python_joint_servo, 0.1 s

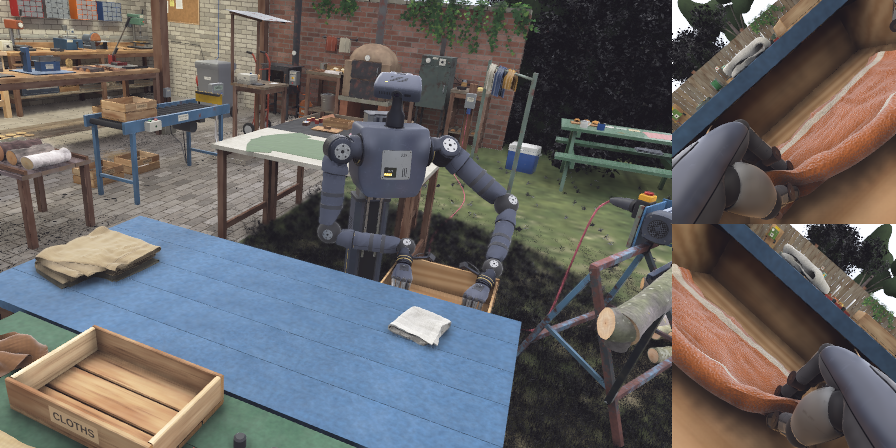R joints 5 7 -66 94 -52 -91 90, 397 -21 684, 35 -16 -93, 84 -39 38, 3, tips 15 32 125, 22 50 125, 5 52 126, -12 47 122, -27 84 110. L joints 43 47 -84 80 -26 11 80, 535 154 683, 23 -30 -93, -56 73 -38, 0, tips 14 -36 125, 22 -51 126, 3 -51 126, -13 -47 122, -27 -49 109. Torso joints 670. Base. Camera 1848 -765 1621, -88 28 -38, 26 96 9
right.servo_j([0.086, 0.116, -1.147, 1.646, -0.909, -1.580, 1.573])
right.gripper.move(0.003)
right.move_thumb(0.015, 0.032, 0.125)
right.move_index(0.022, 0.050, 0.125)
right.move_middle(0.005, 0.052, 0.126)
right.move_ring(-0.012, 0.047, 0.122)
right.move_little(-0.027, 0.084, 0.110)
left.servo_j([0.752, 0.816, -1.459, 1.400, -0.450, 0.187, 1.399])
left.gripper.move(0.000)
left.move_thumb(0.014, -0.036, 0.125)
left.move_index(0.022, -0.051, 0.126)
left.move_middle(0.003, -0.051, 0.126)
left.move_ring(-0.013, -0.047, 0.122)
left.move_little(-0.027, -0.049, 0.109)
torso.move(0.670)
base.move(0.000, 0.000, 0.000)

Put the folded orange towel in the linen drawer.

right.servo_j([0.094, 0.125, -1.150, 1.638, -0.917, -1.569, 1.576])
right.gripper.move(0.000)
right.move_thumb(0.021, 0.079, 0.100)
right.move_index(0.018, 0.025, 0.112)
right.move_middle(0.005, 0.037, 0.118)
right.move_little(-0.027, 0.085, 0.110)
left.servo_j([0.730, 0.796, -1.422, 1.373, -0.447, 0.205, 1.375])
left.move_thumb(0.022, -0.082, 0.099)
left.move_index(0.018, -0.024, 0.112)
left.move_middle(0.006, -0.036, 0.118)
left.move_ring(-0.013, -0.048, 0.122)
